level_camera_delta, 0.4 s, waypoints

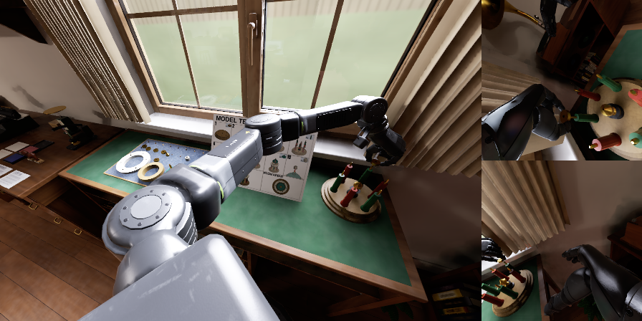R 603 384 115, -47 60 65, 83 4 56, 96, tips 15 -12 123, 21 106 124, 4 106 125, -13 107 122, -28 104 102. L 458 413 410, 18 95 25, -82 0 57, 13, tips 14 -27 125, 15 -65 125, 7 -45 65, -10 -43 57, -21 -41 52. Base. Head 54 41. Camera 582, -4 68 73, 100 5 0

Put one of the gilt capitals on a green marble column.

R500500500499500499500 L501512502500500500487t500493499i501506499m500500500r500501501l500500501 B500500500
